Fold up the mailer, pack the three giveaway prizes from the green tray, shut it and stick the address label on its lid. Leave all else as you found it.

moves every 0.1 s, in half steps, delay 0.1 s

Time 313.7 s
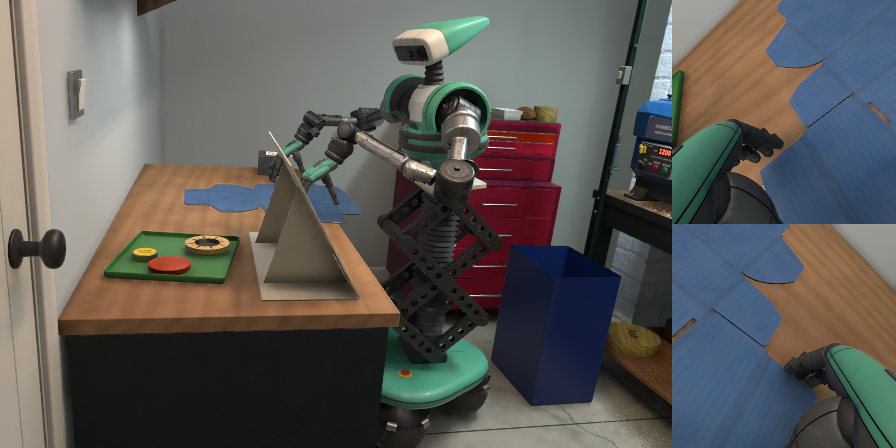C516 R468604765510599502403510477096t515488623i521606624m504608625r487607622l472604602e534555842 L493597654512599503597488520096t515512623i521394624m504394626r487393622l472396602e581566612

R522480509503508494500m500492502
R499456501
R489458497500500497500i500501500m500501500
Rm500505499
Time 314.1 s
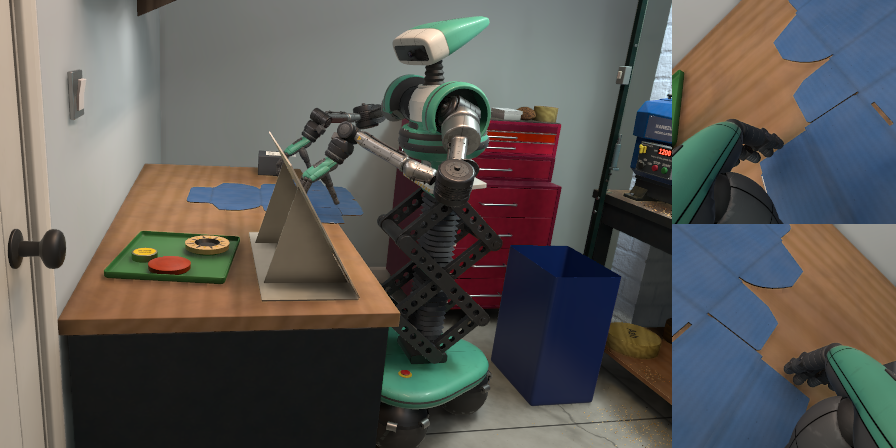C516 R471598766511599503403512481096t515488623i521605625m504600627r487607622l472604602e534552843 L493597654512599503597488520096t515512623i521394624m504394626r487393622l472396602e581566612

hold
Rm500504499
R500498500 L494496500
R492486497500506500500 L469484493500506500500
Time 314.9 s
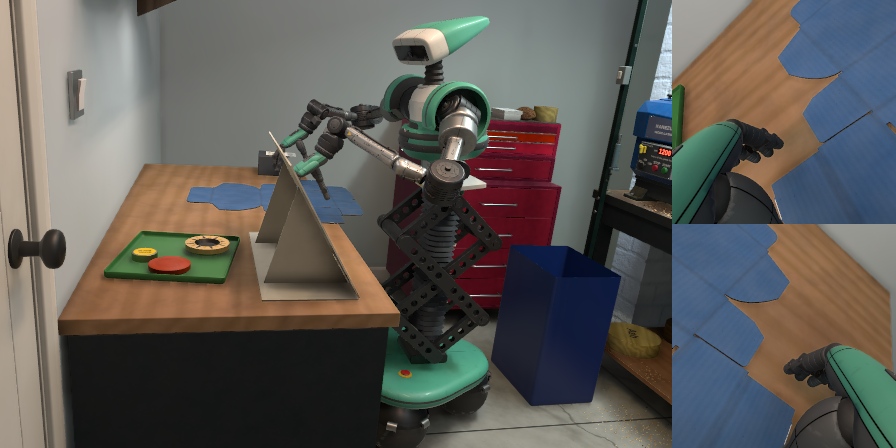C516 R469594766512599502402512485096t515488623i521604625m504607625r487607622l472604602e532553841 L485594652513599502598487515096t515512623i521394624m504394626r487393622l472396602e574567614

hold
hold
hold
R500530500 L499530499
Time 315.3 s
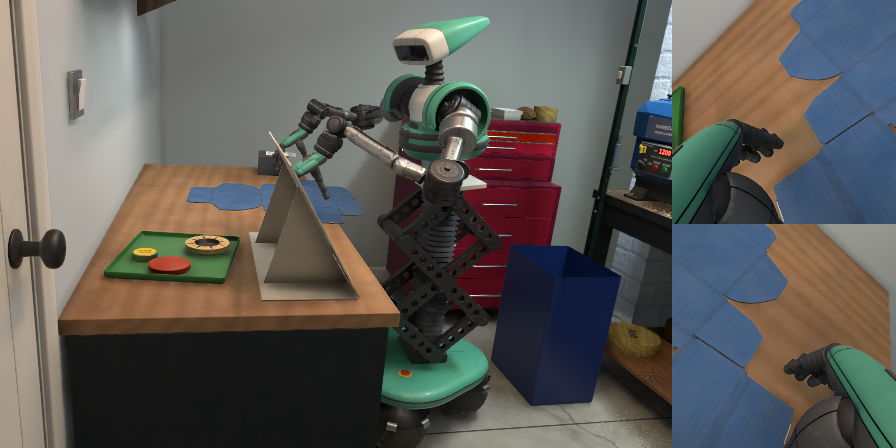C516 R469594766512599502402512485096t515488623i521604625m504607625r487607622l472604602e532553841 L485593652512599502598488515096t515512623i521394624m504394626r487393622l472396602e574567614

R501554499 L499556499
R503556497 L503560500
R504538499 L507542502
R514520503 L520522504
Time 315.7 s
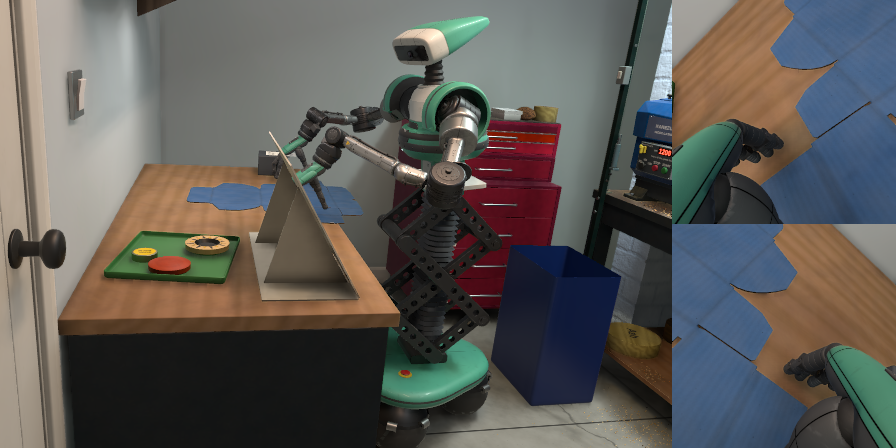C516 R469603765512599502402512485096t515488623i521604625m504607625r487607622l472604602e533556841 L486603652512599502598487515096t515512623i521394624m504394626r487393622l472396602e577569614

R524508505 L535510506499498499500
R524506505501494499500 L546508509500494497500
R514500506500490497500m499495501 L548502511502490496500m500505501
R500476503m499494502 L527478505m500507501
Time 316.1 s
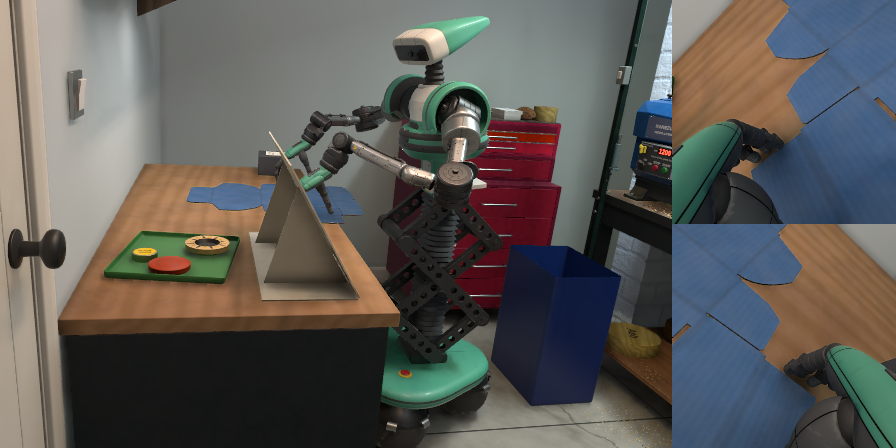C516 R473604766511599502402511482096t515488623i521604625m504611624r487607622l472604602e536554843 L492604653510599502598490518096t515512623i521394624m504389624r487393622l472396602e583567612

R489452500500496497500m500494502 L500454500
R489456497m500499500 L490458498m500502500
R496482498 L494482500m500499500
Rm500502499 L500496500m500498500
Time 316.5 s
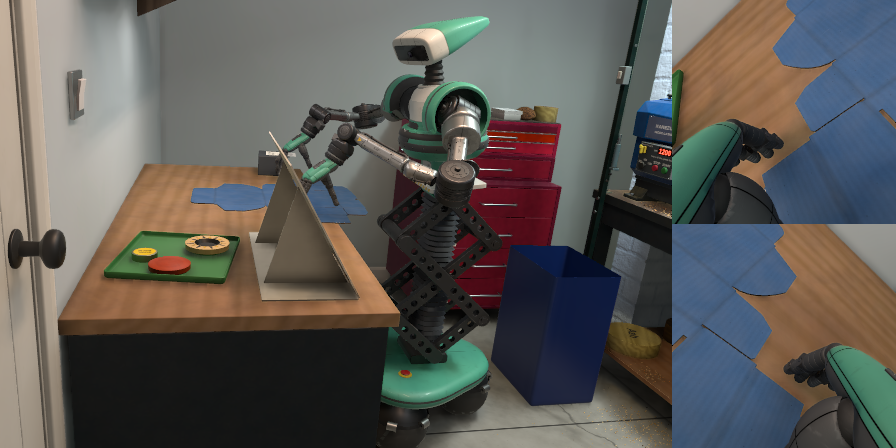C516 R471597766512599503403512480096t515488623i521604625m504605626r487607622l472604602e534553843 L493597654512599503597488520096t515512623i521394624m504395625r488393622l472396602e581567612

hold
hold
hold
B496500500
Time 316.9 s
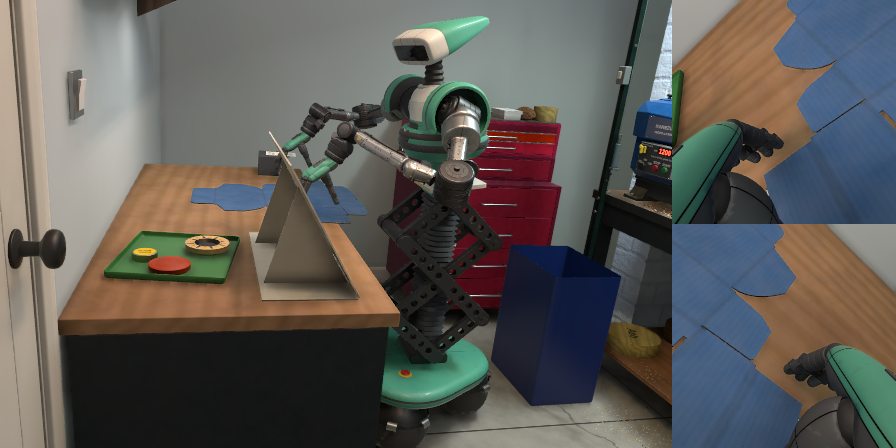C516 R471597766512599503403512480096t515488623i521604625m504606625r487607622l472604602e534553843 L493597654512599503597487520096t515512623i521394624m504394625r488393622l472396602e581567612

B484499500
B467499499
B454498498
B449498498
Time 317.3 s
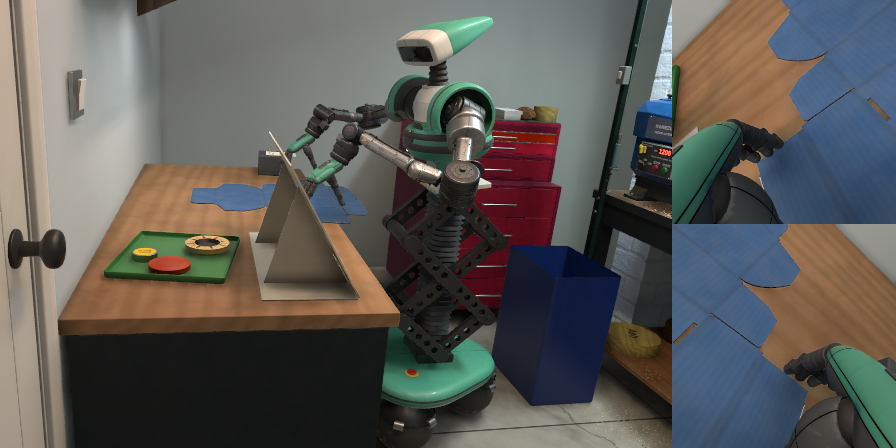C516 R485597770512599503403513480096t515488623i521604625m504606625r487607622l472604602e545553846 L506597658513599503597487520096t515512623i521394624m504394625r488393622l472396602e591567615

B454498499
B466499499
B483499499
hold
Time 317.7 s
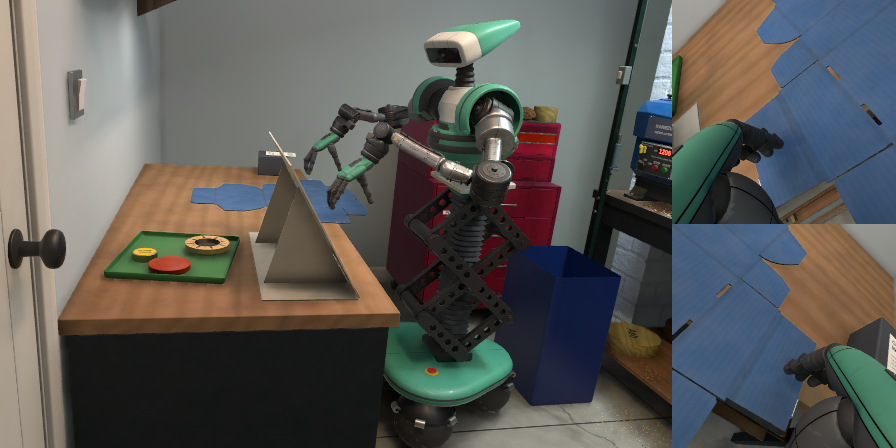C516 R498597774511599502403512480096t515488623i521604625m504606625r487607622l472604602e560553850 L520597661512599502597488519096t515512623i521394624m504394625r488393622l472396602e606567619

R490504498
hold
hold
hold
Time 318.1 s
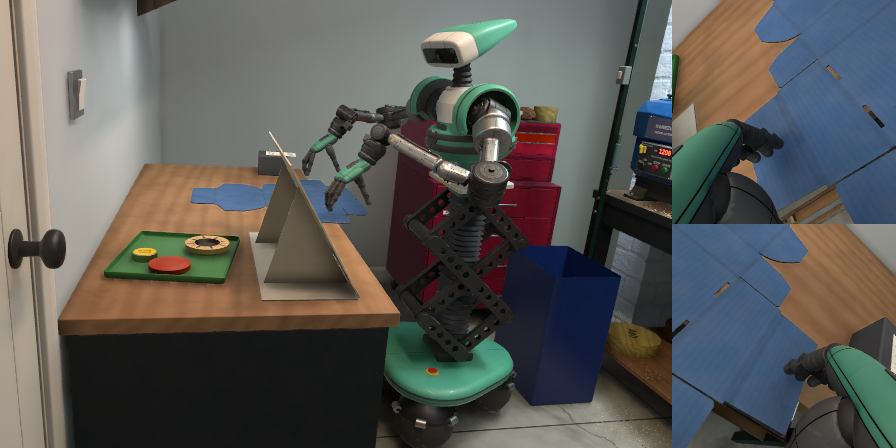C516 R496597773512599503403512480096t515488623i521604625m504606625r487607622l472604602e560553850 L517597661513599503597487519096t515512623i521394624m504394625r487393622l472396602e605567618

hold
hold
hold
hold
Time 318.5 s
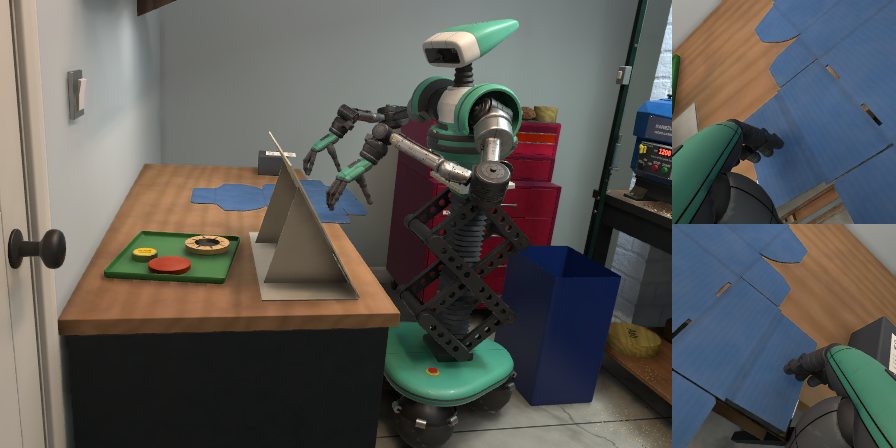C516 R497597773512599502403512480096t515488623i521604625m504606625r487607622l472604602e560553850 L518597661512599503597487519096t515512623i521394624m504394625r488393622l472396602e605567619

hold
R508484485497498514500 L493498501500516503500
R514472468493496531500 L484500501500532506500
R520468457491494538500 L480500499500538506500
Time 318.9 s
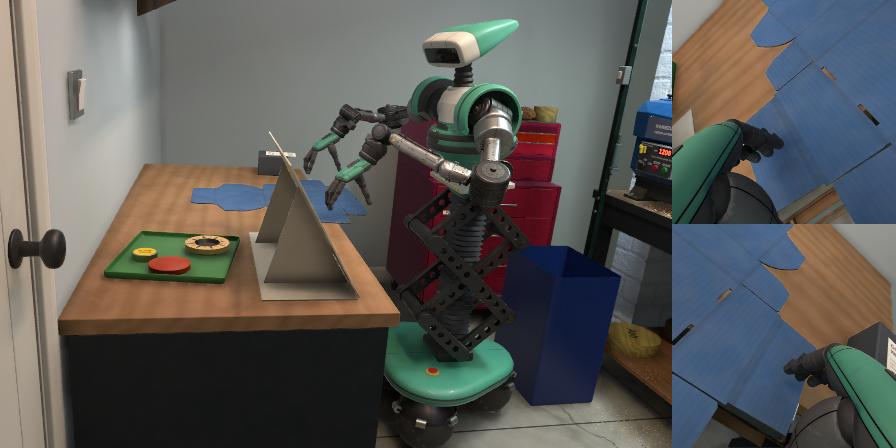C516 R498594770502600500402502479096t515488623i521604625m504606625r487607622l472604602e561552851 L516597661511599501599489509096t515512623i521394624m504394625r488393622l472396602e606566618

R520474457490494536500 L482500501500538506500
R506486454490496536500 L480498505500538506500
R489498450491498538500 L478498506498538507500
R488510446491498538500 L477500507498540507500
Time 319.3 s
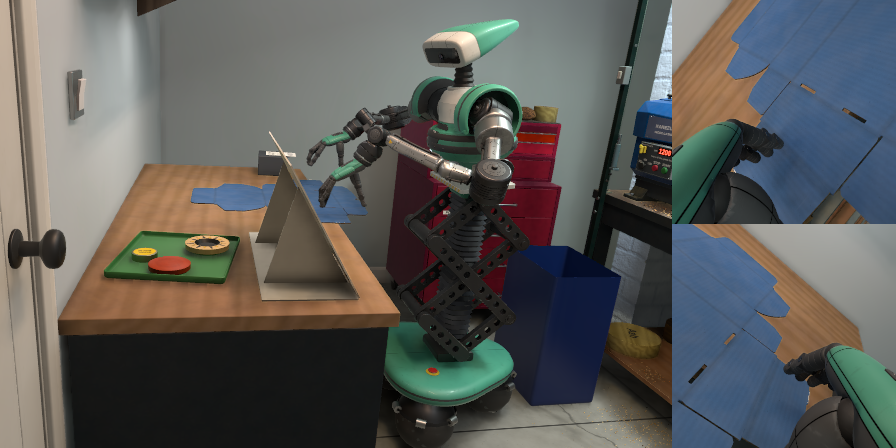C516 R497591759472596493407471477096t515488623i521604625m504606625r487607622l472604602e562556850 L511597662506600497597493478096t515512623i521394624m504394625r488393622l472396602e605565618

R498514445491496538500 L478500509500540506500
R514516447491498538500 L480500510501538507500
R526516452491498538500 L480498513501538507500
R540512455490500536500 L479500516500538506500
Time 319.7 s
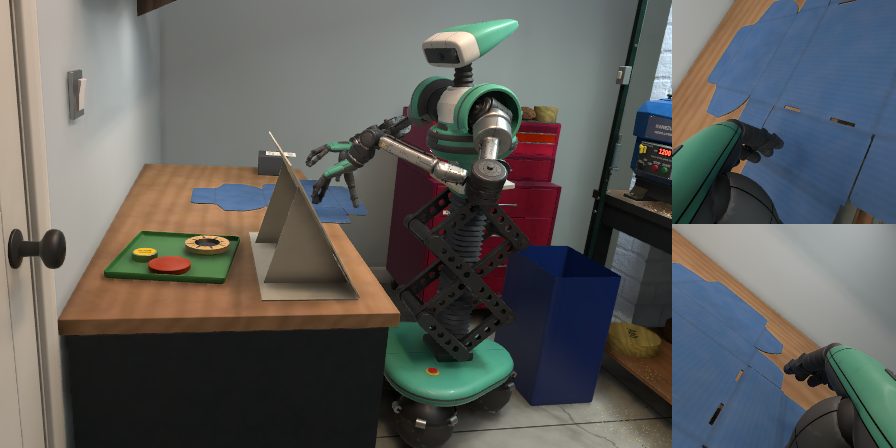C516 R500594748448584486419446478096t515488623i521604625m504606625r487607622l472604602e564568844 L507597664501600496588497452096t515512623i521394624m504394625r488393622l472396602e602566619

R551510461490500536500 L478498517500538506500
R562504470490500539500e536540486 L477500519498538507500
R569498478490500539500e539532489 L476500522498538507500
R570494482490502539500e539530489 L476500527500540506500
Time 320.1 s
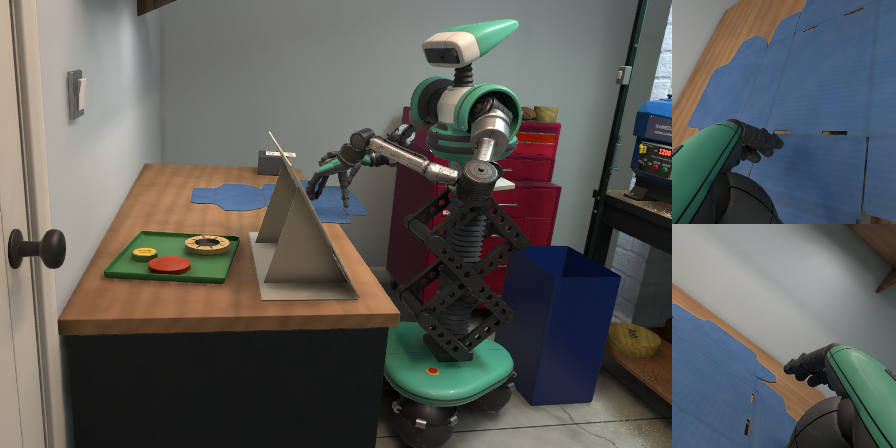C516 R513593741428566480436425483096t515488623i521604625m504606625r487607622l472604602e572577841 L502597668495600495571500430096t515512623i521394624m504394625r487393622l472396602e596567622

R566496483491502538500 L476498530500538506500
R556518478491502538500 L474500537500538506500
R542540472491502535500 L471500543498538507500
R504548475495500521500 L469502552498540507500
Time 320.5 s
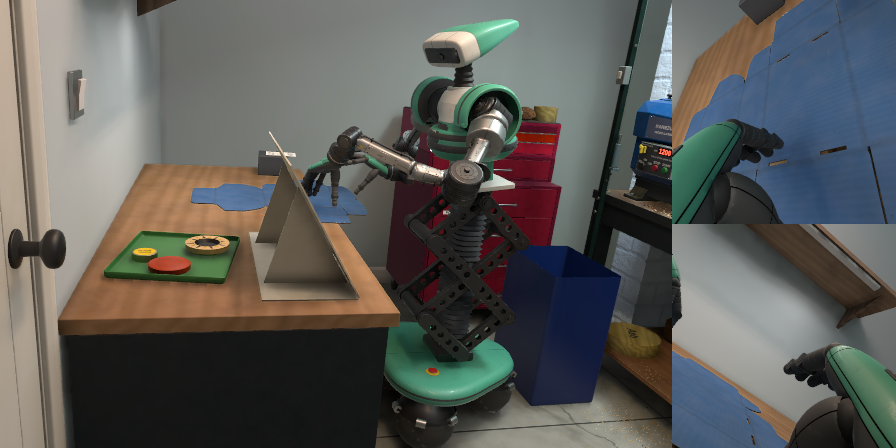C516 R523597736413545478456411489096t515488623i521604625m504606625r487607622l472604602e579585835 L496597676490599496549502413096t515512623i521394624m504394625r488393622l472396602e587569627

R468542486498500507500 L469502564500538506500
R466524496 L467502582500532506500
R484508501500500500500 L468506595500526506500
R499500501 L475522597500516503500
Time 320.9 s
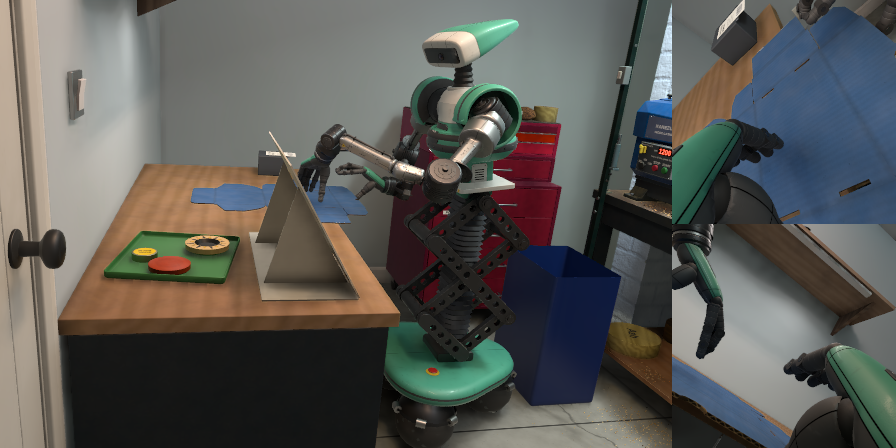C516 R518602735413544478458410489096t515488623i521604625m504606625r487607622l472604602e578587832 L489598691487599499530503405096t515512623i521394624m504394625r487393622l472396602e575570637

L484540583
L491540549
L496528517501500501500
L500522500
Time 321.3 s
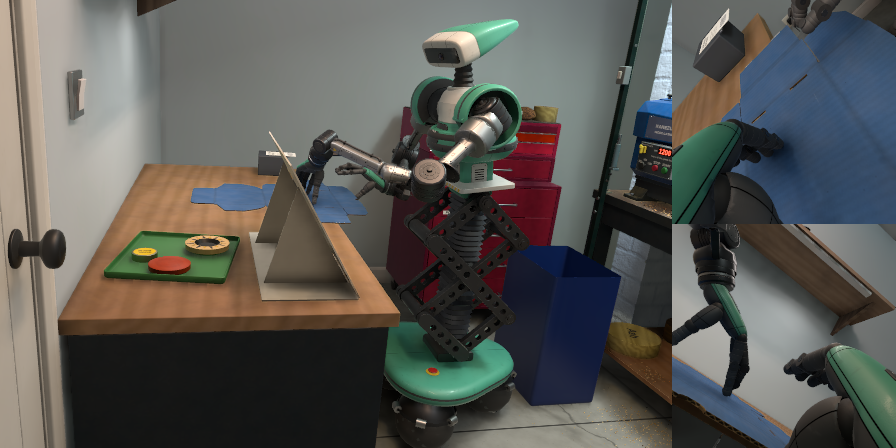C516 R518602735413544478458410489096t515488623i521604625m504606625r487607622l472604602e578587832 L487605703486599499527503404096t515513623i521394624m504394625r488393622l472396602e571573644

L503522500
L501522499
Lt501498501
hold
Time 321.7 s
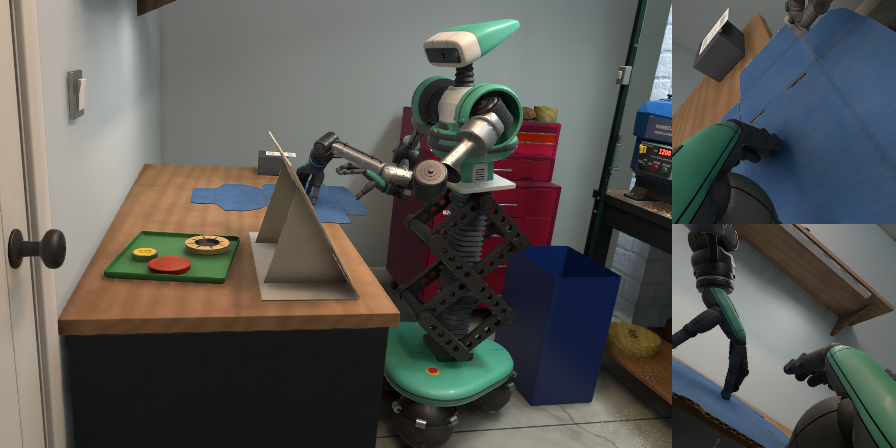C516 R518602735413544478458410489096t515488623i521604625m504606625r487607622l472604602e578587832 L487606703485599499527503404096t514514622i521394624m504395625r488393622l472396602e571573644

Lt502497501m501498501
Lt502496501
hold
R496500498 Lt502496502
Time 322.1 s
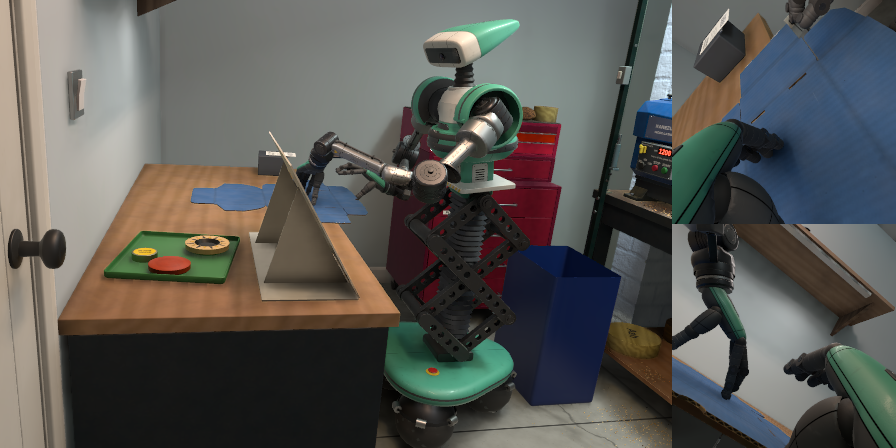C516 R518602735413544478458410489096t515488623i521604625m504606625r487607622l472604602e578587832 L487606703485599499527504404096t514513622i521394624m504395625r487393622l472396602e571573644

Lt503496502m501497501
hold
Lm501497500
Lt503495501
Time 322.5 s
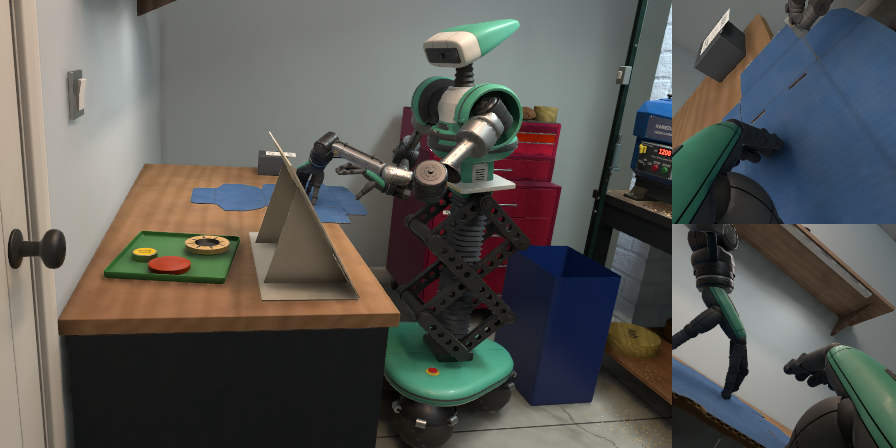C516 R518602735413544478458410489096t515488623i521604625m504606625r487607622l472604602e578587832 L487606703485599499527504404096t514513623i521394624m504394626r487393622l472396602e571573644

hold
R490488498
R480464496 Lt503494502m500497500
R473446495
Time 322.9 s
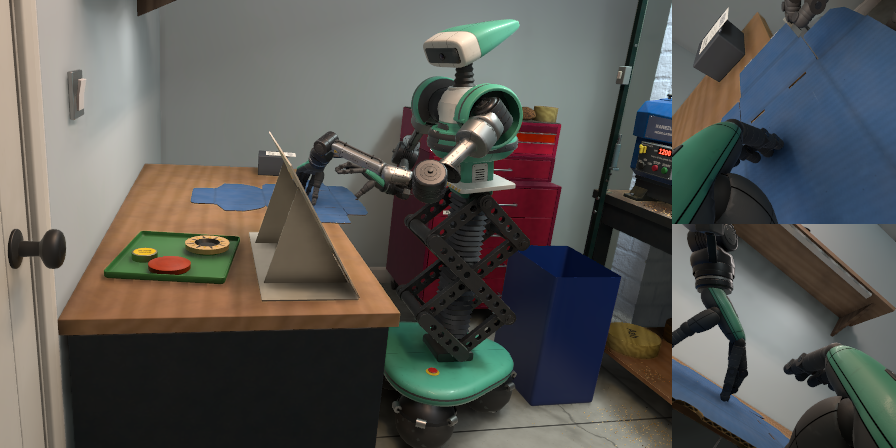C516 R516597734413544478458410489096t515485622i521604625m504606625r487607622l472604602e577587832 L487606703485599499527503404096t515514622i521394624m504393625r488393622l472396602e571573644

R471438494e477492502 Lt503494502
R462436494502502493500e473494495
R454436491504508483500t501507502e472504482 Lt504493502
R444448489507510472500t502508503e469510469 Lm502499500
